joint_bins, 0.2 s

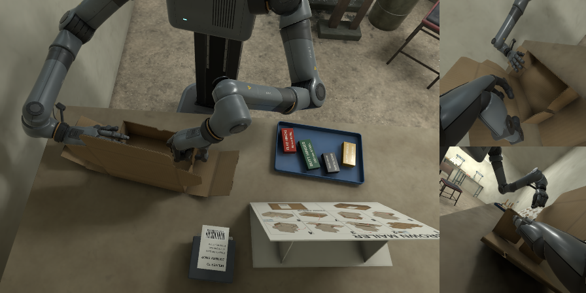R joints 24 51 -17 78 119 -85 -84, 524 -249 5, -4 47 -88, 0 88 47, 29, tips 58 103 74, 34 144 94, 6 153 101, -22 145 97. L joints 38 35 -27 115 64 -80 -33, 564 44 157, 31 -1 -95, -8 100 -4, 23, tips 17 -18 108, 26 -72 109, 6 -43 71, -13 -40 64. Torso joints 581. Base. Camera 870 168 921, -43 -5 -90, -21 98 5

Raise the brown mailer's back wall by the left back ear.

128 128 128 128 128 128 128 38 128 128 128 128 128 129 128 128 128 128 128 128 128 128 128 128 128 128 128 71 128 127 128 128 128 128 128 127 129 128 128 129 128 128 128 128
